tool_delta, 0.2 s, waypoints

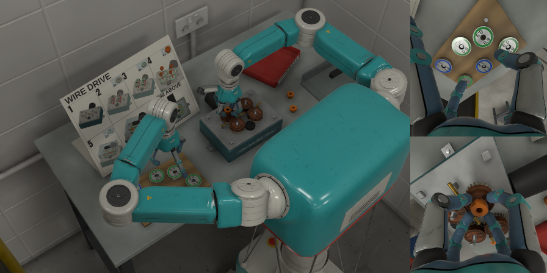R 58 1333 1097, 0 100 0, 61 0 79, 29, tips 0 -22 122, 24 0 124, 0 20 123, -20 0 122. L -129 1311 899, 0 100 0, 81 0 59, 60, tips 0 37 124, 93 0 111, 0 -36 123, -92 0 112. Base. Camera 1453, -1 80 60, 100 1 0

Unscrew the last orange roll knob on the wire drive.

R500500501500500560499t500499500i499500500m500500500r501500500 L500500500500500500501i503500497m500500500r496500496
